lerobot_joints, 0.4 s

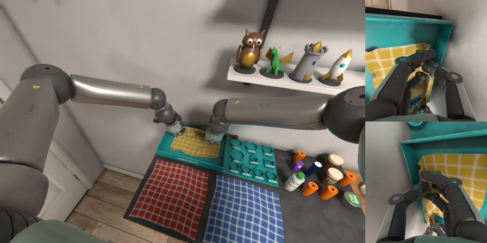R joints 99 -1 -124 78 -49 -13 -8, 670 43 62, 50 7 -86, -87 4 -50, 0, tips 0 -4 142, 23 -1 143, 0 13 148, -23 -2 143. L joints 96 41 -118 97 -44 -21 -37, 664 217 58, 50 -6 -86, 87 4 50, 0, tips 0 4 144, 23 7 143, 0 -12 148, -23 7 143. Torso joints 790. Base. Camera 135 27 651, 69 22 -69, 31 -95 0
{"right_j1.pos": 99.4, "right_j2.pos": -0.8, "right_j3.pos": -124.4, "right_j4.pos": 77.7, "right_j5.pos": -48.7, "right_j6.pos": -13.0, "right_j7.pos": -8.3, "right_grip.pos": 0, "right_thumb_x.pos": 0.0, "right_thumb_y.pos": -3.5, "right_thumb_z.pos": 142.1, "right_index_x.pos": 23.0, "right_index_y.pos": -1.2, "right_index_z.pos": 143.2, "right_middle_x.pos": 0.0, "right_middle_y.pos": 13.2, "right_middle_z.pos": 147.6, "right_ring_x.pos": -23.0, "right_ring_y.pos": -1.7, "right_ring_z.pos": 143.3, "left_j1.pos": 96.1, "left_j2.pos": 40.9, "left_j3.pos": -118.1, "left_j4.pos": 96.9, "left_j5.pos": -44.3, "left_j6.pos": -20.6, "left_j7.pos": -36.9, "left_grip.pos": 0, "left_thumb_x.pos": 0.0, "left_thumb_y.pos": 4.0, "left_thumb_z.pos": 143.7, "left_index_x.pos": 23.0, "left_index_y.pos": 7.3, "left_index_z.pos": 143.3, "left_middle_x.pos": 0.0, "left_middle_y.pos": -11.7, "left_middle_z.pos": 148.2, "left_ring_x.pos": -23.0, "left_ring_y.pos": 6.8, "left_ring_z.pos": 143.2, "t1.pos": 789.6, "forward.pos": 0.0, "left.pos": 0.0, "turn_left.pos": 0.0}

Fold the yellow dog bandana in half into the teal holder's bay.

{"right_j1.pos": 98.8, "right_j2.pos": -1.6, "right_j3.pos": -123.5, "right_j4.pos": 74.9, "right_j5.pos": -51.3, "right_j6.pos": -5.9, "right_j7.pos": -10.2, "right_grip.pos": 0, "right_thumb_x.pos": 0.0, "right_thumb_y.pos": 5.4, "right_thumb_z.pos": 137.3, "right_index_x.pos": 23.0, "right_index_y.pos": -1.4, "right_index_z.pos": 143.2, "right_middle_x.pos": 0.0, "right_middle_y.pos": 1.0, "right_middle_z.pos": 142.8, "right_ring_x.pos": -23.0, "right_ring_y.pos": -1.7, "right_ring_z.pos": 142.8, "left_j1.pos": 96.4, "left_j2.pos": 39.0, "left_j3.pos": -117.5, "left_j4.pos": 94.5, "left_j5.pos": -49.6, "left_j6.pos": -14.6, "left_j7.pos": -35.8, "left_grip.pos": 0, "left_thumb_x.pos": 0.0, "left_thumb_y.pos": -9.1, "left_thumb_z.pos": 136.5, "left_index_x.pos": 23.0, "left_index_y.pos": 7.6, "left_index_z.pos": 143.1, "left_middle_x.pos": 0.0, "left_middle_y.pos": 2.9, "left_middle_z.pos": 143.2, "left_ring_x.pos": -23.0, "left_ring_y.pos": 7.2, "left_ring_z.pos": 142.7, "t1.pos": 789.6, "forward.pos": 0.0, "left.pos": 0.0, "turn_left.pos": 0.0}
